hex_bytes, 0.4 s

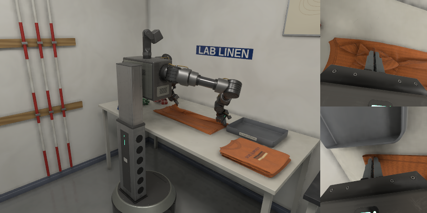R 531 708 1653, 39 85 36, -62 53 -58, 4. L 165 645 2000, 46 78 42, 68 0 -74, 4. Base. Camera 736, 0 32 95, 100 -1 0

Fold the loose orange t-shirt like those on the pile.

800800800800800800FDB5D47FC8CB80084D805FED800800800
